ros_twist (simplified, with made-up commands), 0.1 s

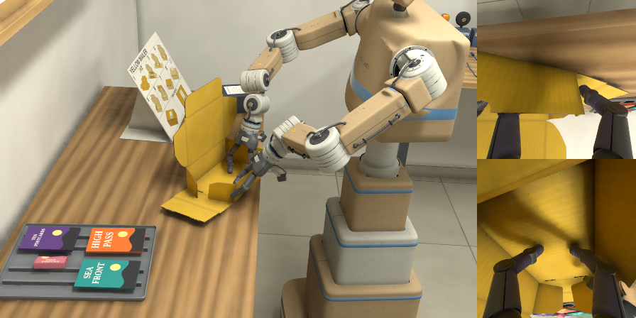R 453 -33 19, 25 20 -95, -61 79 0, 42, tips 0 -29 146, 0 29 146. L 463 83 42, 63 -12 -77, 18 98 -1, 58, tips 0 45 146, 0 -30 147. Base. Camera 596 1700 1048, -7 -87 -49, -100 7 3

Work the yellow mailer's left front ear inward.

right_twist: {linear: {x: 0.000, y: 0.000, z: 0.000}, angular: {x: 0.00, y: 0.00, z: 0.00}}
right_gripper: {position: 0.069}
right_thumb: {thumb_x: 0.000, thumb_y: 0.000, thumb_z: 0.000}
right_index: {index_x: 0.000, index_y: 0.000, index_z: 0.000}
left_twist: {linear: {x: 0.005, y: 0.011, z: -0.003}, angular: {x: 0.00, y: 0.00, z: 0.00}}
left_gripper: {position: 0.043}
left_thumb: {thumb_x: 0.000, thumb_y: 0.009, thumb_z: 0.000}
left_index: {index_x: 0.000, index_y: 0.000, index_z: 0.000}
cmd_vel: {linear: {x: 0.000, y: 0.000}, angular: {z: 0.00}}
